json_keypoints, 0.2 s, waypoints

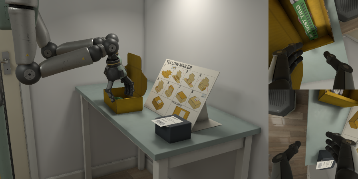R 457 -232 147, 19 0 -98, 95 27 19, 72, tips 0 -46 145, 23 43 147, 0 44 147, -23 44 147. L 548 123 140, 11 9 -99, -89 46 -6, 59, tips 0 39 145, 23 -38 147, 0 -38 147, -23 -38 147. Base. Camera 54 -1443 526, 35 90 -27, 93 -36 0
{"right": {"points": [434.4, -232.0, 264.3, 414.2, -244.0, 138.0, 500.7, -219.6, 155.0], "thumb": [0.0, -45.5, 145.0], "index": [23.0, 43.3, 147.0], "middle": [0.0, 43.7, 146.7], "ring": [-23.0, 43.7, 146.5]}, "left": {"points": [534.8, 112.7, 259.1, 513.2, 141.5, 137.9, 583.7, 105.3, 142.8], "thumb": [0.0, 39.4, 144.9], "index": [23.0, -37.8, 147.0], "middle": [0.0, -37.7, 146.8], "ring": [-23.0, -37.8, 146.8]}, "base": [0.0, 0.0, 0.000]}

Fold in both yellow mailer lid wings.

{"right": {"points": [452.0, -226.6, 266.4, 438.4, -247.6, 140.5, 516.4, -203.7, 157.8], "thumb": [0.0, -45.4, 145.0], "index": [23.0, 44.1, 146.9], "ring": [-23.0, 43.8, 146.3]}, "left": {"points": [535.0, 112.6, 259.2, 513.0, 141.6, 138.1, 584.2, 105.1, 142.9], "thumb": [0.0, 39.8, 145.0], "index": [23.0, -38.2, 147.0], "middle": [0.0, -38.5, 146.9], "ring": [-23.0, -38.5, 146.8]}, "base": [0.0, 0.1, 0.000]}
